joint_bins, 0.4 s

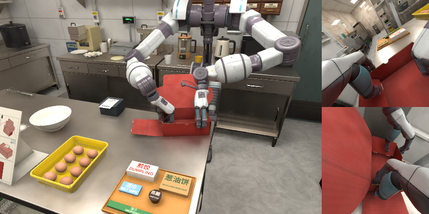R joints 71 32 -59 79 83 -79 -51, 708 -114 821, -13 -17 -98, 1 99 -17, 0, tips 15 44 154, 31 55 150, 6 67 151. L joints 93 35 -101 107 23 -83 102, 730 88 866, 16 9 -98, -94 -29 -18, 45, tips 23 -28 152, 30 -94 155, 6 -93 154. Torso joints 504. Base. Camera 1638 207 1464, -82 -30 -49, -33 94 -2

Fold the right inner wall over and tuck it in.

128 127 128 126 128 128 127 1 128 128 128 128 128 128 128 128 128 128 128 128 128 128 128 128 134 128 137 129 128 119 128 128 119 128 128 128 128 128
